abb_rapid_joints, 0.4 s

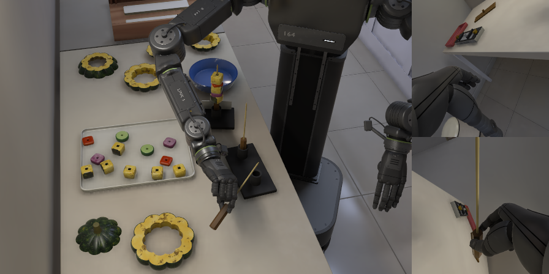R joints 70 37 -90 77 -4 -3 56, 689 -90 909, 64 20 -74, 39 75 54, 4, tips 14 29 104, 12 55 105, 5 37 55, -9 35 49, -18 34 45. L joints 51 66 -64 119 42 -66 57, 502 260 886, 0 0 -100, -100 0 0, 81, tips 13 10 103, 18 -89 104, 3 -90 105, -11 -90 102, -24 -88 86. Torso joints 704. Base. Camera 1397 91 1850, -68 -22 -70, -31 95 0
T_ROB_R: MoveAbsJ [70.1,37.1,-89.7,77.4,-3.6,-2.8,56.1], vmax, fine, tool0;
T_ROB_R: g_MoveTo 4.0;
T_ROB_R: Set_thumb [13.9,29.3,104.2];
T_ROB_R: Set_index [12.5,54.9,105.4];
T_ROB_R: Set_middle [5.4,37.0,55.1];
T_ROB_R: Set_ring [-8.6,35.2,49.2];
T_ROB_R: Set_little [-18.2,34.4,44.6];
T_ROB_L: MoveAbsJ [51.5,65.6,-64.2,119.3,41.6,-66.3,57.3], vmax, fine, tool0;
T_ROB_L: g_MoveTo 80.6;
T_ROB_L: Set_thumb [12.7,10.4,103.3];
T_ROB_L: Set_index [17.7,-89.0,104.3];
T_ROB_L: Set_middle [3.4,-89.5,105.2];
T_ROB_L: Set_ring [-10.5,-90.1,102.1];
T_ROB_L: Set_little [-23.6,-87.9,85.7];
Set_torso [704.0];
Set_base [0.0,0.0,0.0];

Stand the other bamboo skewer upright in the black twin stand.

T_ROB_R: MoveAbsJ [67.1,39.2,-85.1,82.7,4.7,-14.3,63.3], vmax, fine, tool0;
T_ROB_R: g_MoveTo 0.0;
T_ROB_R: Set_thumb [14.1,37.7,101.5];
T_ROB_R: Set_index [13.4,47.4,103.5];
T_ROB_R: Set_middle [5.2,37.0,55.8];
T_ROB_R: Set_ring [-8.9,34.6,49.7];
T_ROB_R: Set_little [-17.9,34.4,44.7];
Set_base [0.0,0.1,0.0];
